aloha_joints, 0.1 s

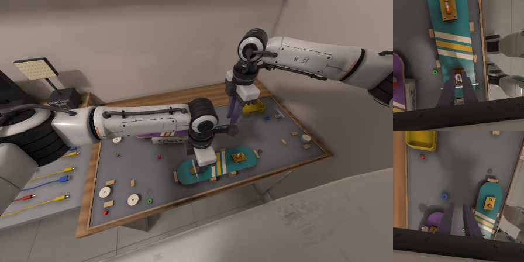R joints 86 52 -86 101 -92 91 -41, 470 -259 946, 0 0 -100, -100 0 0, 23. L joints 80 -3 -96 90 80 -85 4, 351 -94 866, 0 0 -100, -100 0 0, 16. Torso joints 387. Base. Camera 142 -21 1350, 59 -17 -79, -28 -96 0
[1.398, -0.052, -1.678, 1.577, 1.395, -1.476, 0.075, 0.12, 1.500, 0.904, -1.499, 1.760, -1.612, 1.591, -0.719, 0.18, 0.387, 0.000, 0.000, 0.000]

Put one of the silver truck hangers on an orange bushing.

[1.397, -0.052, -1.679, 1.577, 1.394, -1.474, 0.076, 0.24, 1.500, 0.904, -1.499, 1.759, -1.611, 1.591, -0.720, 0.18, 0.387, 0.000, 0.000, 0.000]
